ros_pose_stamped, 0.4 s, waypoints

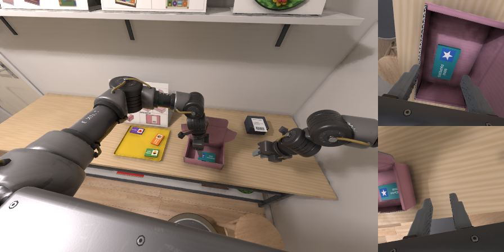R 475 -253 162, 26 20 -94, 4 -98 -20, 29. L 486 17 115, 0 -17 -98, 100 -1 1, 69. Base. Head 11 49. Camera 127 14 700, 65 13 -75, 19 -98 0
right_pose: {position: {x: 0.4754, y: -0.2529, z: 0.1619}, orientation: {x: -0.986, y: -0.006, z: -0.132, w: 0.100}}
right_gripper: {position: 0.0295}
left_pose: {position: {x: 0.4859, y: 0.0166, z: 0.1149}, orientation: {x: 0.708, y: 0.701, z: -0.059, w: 0.063}}
left_gripper: {position: 0.0689}
base: {forward: 0.0000, left: 0.0000, turn_left: 0.000}
head: {pan: 0.196, tilt: 0.850}

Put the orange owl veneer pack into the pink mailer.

right_pose: {position: {x: 0.4756, y: -0.2520, z: 0.1621}, orientation: {x: -0.986, y: -0.006, z: -0.132, w: 0.100}}
left_pose: {position: {x: 0.4844, y: 0.1758, z: 0.1255}, orientation: {x: 0.676, y: 0.732, z: -0.058, w: 0.065}}
